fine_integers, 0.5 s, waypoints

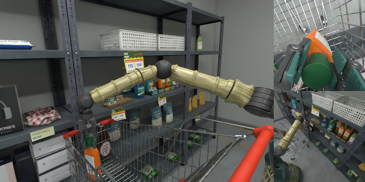R 832 -648 280, 0 0 -100, 92 -40 0, 40. Base. Camera 960 126 709, -47 -86 -21, -87 49 -4
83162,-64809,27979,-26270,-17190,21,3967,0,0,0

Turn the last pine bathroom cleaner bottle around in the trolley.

83865,-65669,28303,-31314,-3300,106,2994,0,1,0
